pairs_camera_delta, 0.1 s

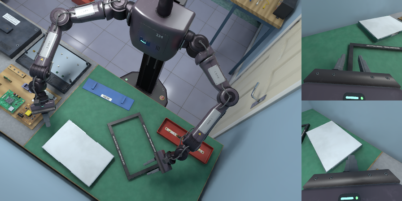R -540 125 1226, 12 95 29, -95 20 -26, 0. L -16 362 1241, -83 48 28, -39 -87 30, 40. Base. Camera 1331, 17 -40 -90

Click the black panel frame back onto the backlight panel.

R: position x=+0 y=+0 z=+0 | L: position x=-2 y=+5 z=+9 grip=-1
